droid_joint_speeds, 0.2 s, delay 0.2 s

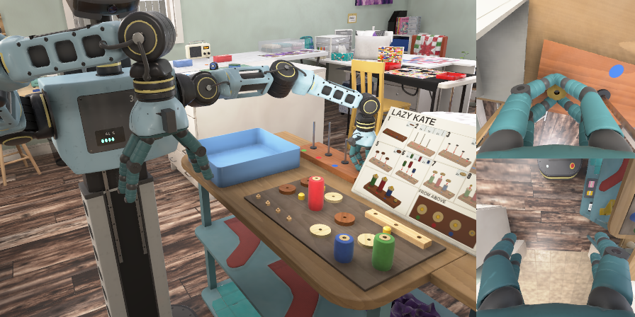R joints 120 13 -101 68 119 -97 -36, 508 -43 1154, 0 0 -100, 0 100 0, 112, tips 19 -66 131, 19 66 131, -19 66 131, -19 -66 131. L joints 14 93 -53 41 124 -67 -49, 223 770 866, 0 1 -100, -99 -16 0, 0, tips 20 2 130, 19 -4 131, -19 -5 130, -19 9 130. Torso joints 704. Base. Camera 1049 -229 1408, -80 48 -37, 53 85 -5

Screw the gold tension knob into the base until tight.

[0.00, 0.00, 0.00, 0.00, 0.00, 0.00, 0.00, 0.00, 0.000, 0.000, 0.000, 0.000, 0.000, 0.000, 0.000, 0.000, 0.000, 0.000, 0.000, 0.000, 0.00, 0.03, -0.05, 0.04, 0.04, 0.03, -0.98, 1.00, 0.000, 0.000, 0.000, 0.000, 0.000, 0.000, 0.000, 0.000, 0.000, 0.000, 0.000, 0.000, 0.000, 0.000, 0.000, 0.00]
